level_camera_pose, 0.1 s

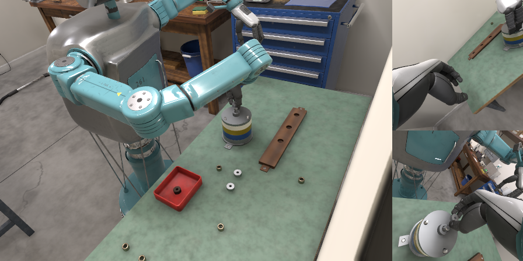R 54 501 689, 0 100 0, -24 0 97, 15, tips 15 32 124, 24 62 125, 7 62 125. L 132 436 955, 0 100 0, -80 0 61, 30, tips 15 -24 125, 23 -70 126, 6 -69 125. Base. Camera 606, -9 65 75, 99 14 0
R514625422500600500476500597015t500500500i500500500m500500500 L533609489500600500420500561030t500500500i500500500m500500500 B500500500

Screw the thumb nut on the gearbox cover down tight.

R514626422500600500513500599000t501512496i499494498m499494498
